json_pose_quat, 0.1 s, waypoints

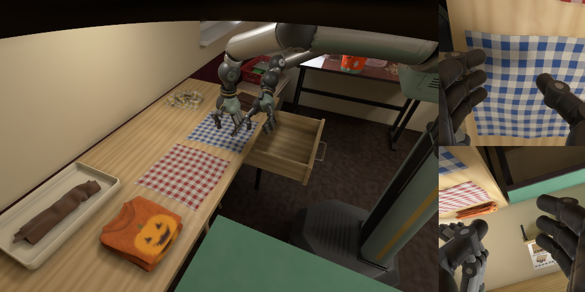R 526 141 885, -11 88 -47, -98 -1 22, 50, tips 0 -34 145, 23 33 147, 0 33 147, -23 33 147. L 640 186 875, 1 0 -100, 100 0 1, 51, tips 0 35 145, 23 -34 147, 0 -34 147, -23 -34 147. Base. Camera 325 924 1446, 33 -70 -64, -90 -43 1
{"right": {"position": [0.526, 0.141, 0.885], "rotation": [0.290, -0.567, 0.641, 0.428], "gripper": 0.050, "thumb": [0.000, -0.034, 0.145], "index": [0.023, 0.033, 0.147], "middle": [0.000, 0.033, 0.147], "ring": [-0.023, 0.033, 0.147]}, "left": {"position": [0.640, 0.186, 0.875], "rotation": [0.002, 0.708, 0.706, 0.003], "gripper": 0.051, "thumb": [0.000, 0.035, 0.145], "index": [0.023, -0.034, 0.147], "middle": [0.000, -0.034, 0.147], "ring": [-0.023, -0.034, 0.147]}, "base": [0.000, 0.000, 0.000]}

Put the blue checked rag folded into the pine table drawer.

{"right": {"position": [0.528, 0.130, 0.888], "rotation": [0.243, -0.637, 0.610, 0.405], "thumb": [0.000, -0.035, 0.145], "ring": [-0.023, 0.034, 0.147]}, "left": {"position": [0.640, 0.186, 0.876], "gripper": 0.049, "thumb": [0.000, 0.034, 0.145]}, "base": [-0.001, -0.001, 0.001]}
